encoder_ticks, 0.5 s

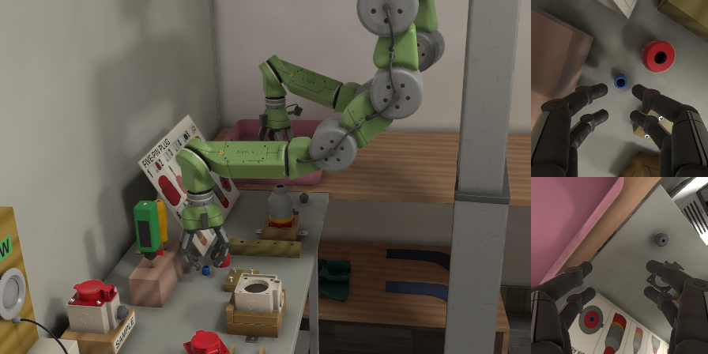R joints 12 -13 41 77 131 133 -22, 451 -276 909, 0 0 -100, -77 63 0, 63, tips 19 -39 147, 18 40 146, -18 39 147, -18 -40 147. L joints 4 -7 41 54 34 -107 61, 487 228 829, 0 0 -100, -86 -52 0, 28, tips 18 22 147, 18 -22 147, -18 -22 147, -18 22 146. Torso joints 826. Base. Camera -68 1493 1582, 28 -89 -37, -96 -28 -4
2185,1902,2509,2929,3543,3558,1803,63,19,-39,147,18,40,146,-18,39,147,-18,-40,147,2099,1963,2520,2666,2437,830,2740,28,18,22,147,18,-22,147,-18,-22,147,-18,22,146,826,0,0,2048

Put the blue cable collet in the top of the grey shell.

2184,1901,2509,2930,3542,3557,1805,63,19,-39,147,18,39,146,-18,40,146,-18,-40,147,2097,1981,2486,2647,2415,877,2719,27,18,21,146,18,-22,146,-18,-22,146,-18,22,146,826,0,0,2048
